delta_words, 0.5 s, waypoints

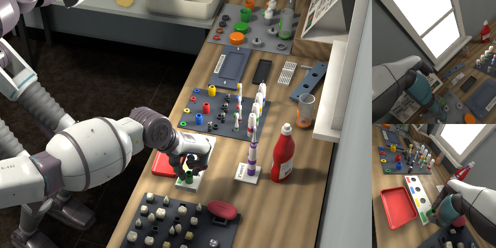R -10 1219 1114, -3 100 -1, 92 3 39, 6, tips 22 40 153, 24 75 155, 9 56 78. L 239 951 1745, 0 100 0, -83 0 55, 119, tips 21 13 152, 30 -130 154, 6 -130 154. Camera 1269, -1 68 73, 100 2 0

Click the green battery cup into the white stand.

R down 7 tipaway 0 close 6t503517495i502485494m500499501 L right 0
